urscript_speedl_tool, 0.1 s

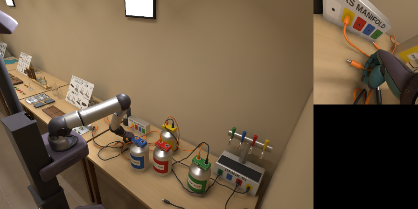R -209 1028 1185, 0 100 0, 87 0 49, 0, tips 18 35 106, 20 51 107, 6 45 62, -10 43 56, -22 41 51. Base. Camera 1809, 1 49 87, 100 -1 0

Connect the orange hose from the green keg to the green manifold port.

speedl(in_tool([-0.027, 0.016, -0.001, 0.02, 0.00, -0.08]), a=5)
rq_move(254)
set_thumb([0.000, 0.000, 0.000])
set_index([0.000, 0.000, 0.000])
set_middle([0.000, 0.000, 0.000])
set_ring([0.000, 0.000, 0.000])
set_little([0.000, 0.000, 0.000])
set_base([0.000, 0.000, 0.00])
